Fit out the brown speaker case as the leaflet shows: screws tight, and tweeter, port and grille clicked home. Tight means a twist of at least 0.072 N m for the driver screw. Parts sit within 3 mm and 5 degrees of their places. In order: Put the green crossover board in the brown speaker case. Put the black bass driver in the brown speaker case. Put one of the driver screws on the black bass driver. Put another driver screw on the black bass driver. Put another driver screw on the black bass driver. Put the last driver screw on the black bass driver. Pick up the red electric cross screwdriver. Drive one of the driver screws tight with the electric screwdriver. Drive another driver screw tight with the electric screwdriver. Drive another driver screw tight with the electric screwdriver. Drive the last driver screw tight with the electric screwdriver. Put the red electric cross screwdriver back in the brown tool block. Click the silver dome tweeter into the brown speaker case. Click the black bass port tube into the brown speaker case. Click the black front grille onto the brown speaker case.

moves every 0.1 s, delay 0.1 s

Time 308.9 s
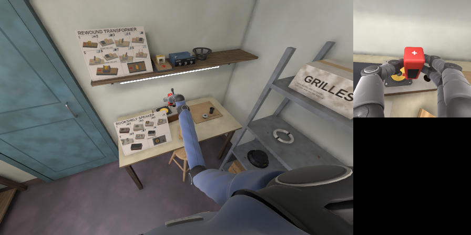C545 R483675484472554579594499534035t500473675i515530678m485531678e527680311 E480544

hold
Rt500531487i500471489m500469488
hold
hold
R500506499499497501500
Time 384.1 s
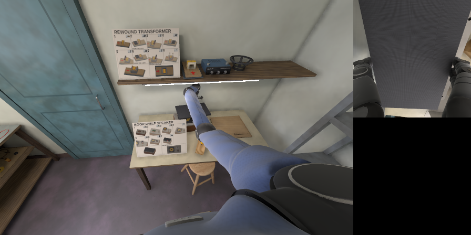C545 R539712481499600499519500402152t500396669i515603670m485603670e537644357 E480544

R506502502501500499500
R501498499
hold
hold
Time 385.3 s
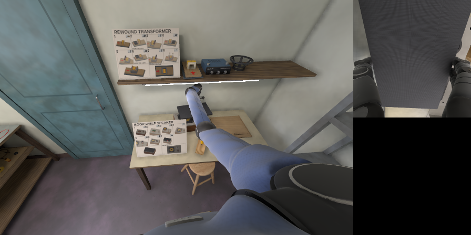C545 R542714483500600500519500402152t500397669i515603670m485604670e538642359 E480544

R486500471
R487499472
R488500473
R489501476
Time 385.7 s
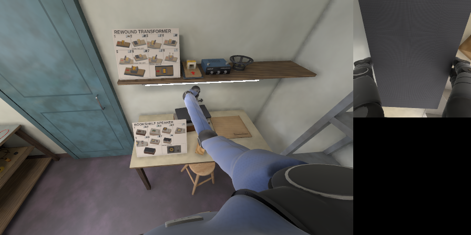C545 R536714472500600501519501402152t500397669i515603670m485604670e542653350 E480544

R494504485
R498506494
R499506498
R500505499
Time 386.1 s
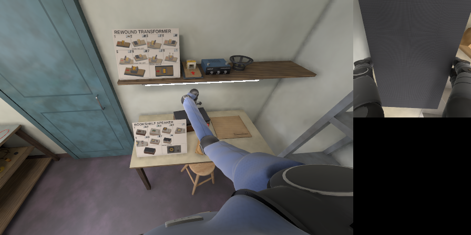C545 R533717466500600501519501402152t500397670i515603670m485604670e543658345 E480544

hold
R499498498
hold
hold
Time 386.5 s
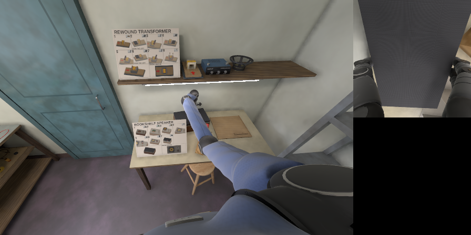C545 R533719466500600500519500402152t500397669i515603670m485604670e542658345 E480544

R499500498t500521509i500483507m500486506
R499503498t500525510i500480508m500483507
R499504498
R499507498t500525510
R500509498i500479509
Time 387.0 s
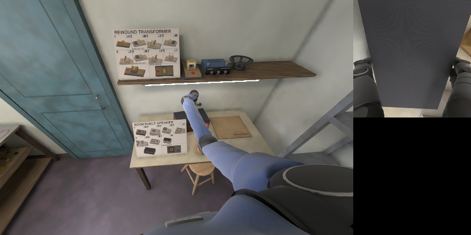C545 R533720467500600500519500402152t500397669i515603670m485603670e541657346 E480544

R500511498
Rm500480509
R499510497
hold
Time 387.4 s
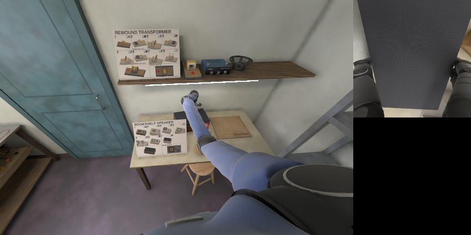C545 R534720468500600500519500402152t500397669i515604670m485604669e540657347 E480544

hold
R499503497t500512506i500489505m500490505
R499495497t500500501i500500501m500500501
R499489497t500499499i500502499m500502499
R499482497501500500500t500498498i500503498m500503498
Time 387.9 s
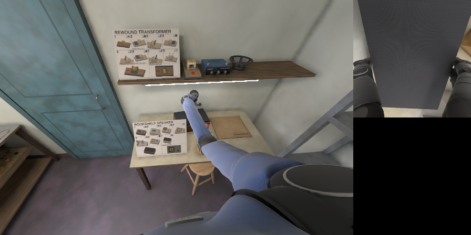C545 R534720467500600500519500402152t500396669i515604670m485604669e541657346 E480544

R500474496506500498500t500497496i500504496m500504496e513507493
R502471494510500496500t500491493i500509494m500509494e517513486
R504472489514500495500t500490492i500510493m500509494
R507474488516500495500t500491494
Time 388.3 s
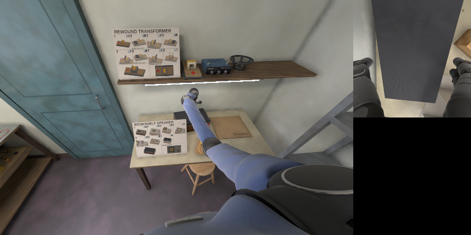C545 R534711465503600508519508402152t500393665i515609666m485609666e549661341 E480544

R509477491517500497500t500495496
R512476497518499499500m500502499
R512475501518499500500t500499499
R512475502518500501500e450523463
